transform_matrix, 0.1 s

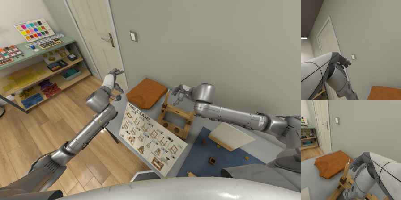R 549 -204 289, 9 41 -91, 97 -23 -1, 64, tips 12 10 134, 25 91 136, 7 91 135, -11 43 71. L 652 111 363, 59 -36 -72, -78 -6 -62, 104, tips 9 10 133, 25 -112 135, 6 -113 135, -11 -113 131. Base. Camera 130 -9 825, 62 -7 -78, -11 -99 0
right matrix: 0.214 0.973 0.092 0.549 0.881 -0.233 0.411 -0.204 0.421 -0.007 -0.907 0.289; gripper: 0.064; thumb: 0.012 0.010 0.134; index: 0.025 0.091 0.136; middle: 0.007 0.091 0.135; ring: -0.011 0.043 0.071
left matrix: -0.185 -0.784 0.593 0.652 -0.930 -0.055 -0.363 0.111 0.318 -0.619 -0.719 0.363; gripper: 0.104; thumb: 0.009 0.010 0.133; index: 0.025 -0.112 0.135; middle: 0.006 -0.113 0.135; ring: -0.011 -0.113 0.131
base: 0.000 0.000 0.000

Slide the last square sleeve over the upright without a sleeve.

right matrix: 0.214 0.973 0.092 0.549 0.881 -0.233 0.411 -0.205 0.421 -0.007 -0.907 0.288; thumb: 0.011 0.010 0.134
left matrix: -0.185 -0.783 0.593 0.652 -0.930 -0.055 -0.363 0.110 0.317 -0.619 -0.718 0.363; middle: 0.007 -0.113 0.135
base: 0.000 0.002 -0.007
